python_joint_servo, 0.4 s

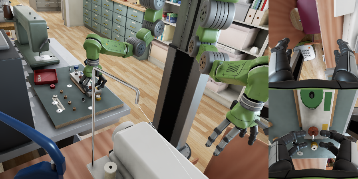R joints -8 -16 58 67 126 140 -46, 469 -143 52, 0 0 -100, -100 2 0, 32, tips 18 -24 130, 18 24 130, -18 24 130, -18 -24 131. L joints 53 -17 93 40 113 156 -136, 332 527 181, 0 0 -100, 96 -28 0, 126, tips 18 74 147, 18 -74 147, -18 -74 147, -18 74 147. Torso joints 674. Base. Camera 904 659 625, -58 -63 -52, -78 61 12
right.servo_j([-0.138, -0.288, 1.020, 1.174, 2.193, 2.451, -0.794])
right.gripper.move(0.032)
right.move_thumb(0.018, -0.024, 0.130)
right.move_index(0.018, 0.024, 0.130)
right.move_middle(-0.018, 0.024, 0.130)
right.move_ring(-0.018, -0.024, 0.131)
left.servo_j([0.919, -0.295, 1.615, 0.705, 1.969, 2.729, -2.372])
left.gripper.move(0.126)
left.move_thumb(0.018, 0.074, 0.147)
left.move_index(0.018, -0.074, 0.147)
left.move_middle(-0.018, -0.074, 0.147)
left.move_ring(-0.018, 0.074, 0.147)
torso.move(0.674)
base.move(0.000, 0.000, 0.000)

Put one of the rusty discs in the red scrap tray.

right.servo_j([-0.137, -0.286, 1.017, 1.175, 2.196, 2.448, -0.792])
right.gripper.move(0.020)
right.move_thumb(0.018, -0.017, 0.130)
right.move_index(0.018, 0.016, 0.130)
right.move_middle(-0.018, 0.016, 0.130)
right.move_ring(-0.018, -0.019, 0.131)
